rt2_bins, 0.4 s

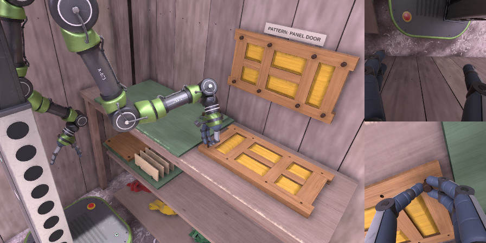R 482 -440 906, 1 4 -100, 26 96 4, 3, tips 0 -10 144, 12 11 146, -12 10 146. L 110 220 619, -17 0 -98, -98 0 17, 126, tips 0 75 145, 12 -74 147, -12 -74 147. Base. Camera -256 -940 1574, 62 56 -54, 69 -72 5

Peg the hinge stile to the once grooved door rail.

0 128 128 126 128 128 128 255 128 128 128 128 128 128 128 128 128 128 128 128 128 128 128 0 128 128 128 128 128 128 128 128 128 128 128 128
